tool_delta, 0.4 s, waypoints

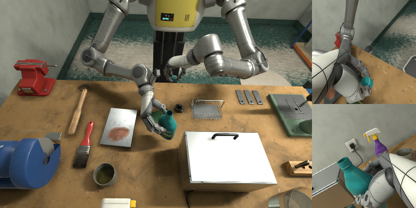R 60 572 316, 75 47 -46, -52 0 -86, 41, tips 14 22 134, 24 80 135, 6 80 135, -11 78 131. L 107 554 560, 0 100 0, 94 0 -35, 20, tips 16 -32 134, 26 -68 136, 5 -67 136, -11 -60 131. Camera 721, 3 81 58, 100 -3 0

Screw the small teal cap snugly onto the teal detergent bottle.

R490427485531500484485t503544482i498474492m500485496r500494498 L478536416500500476485t505460481i495532485m501517492r500500500
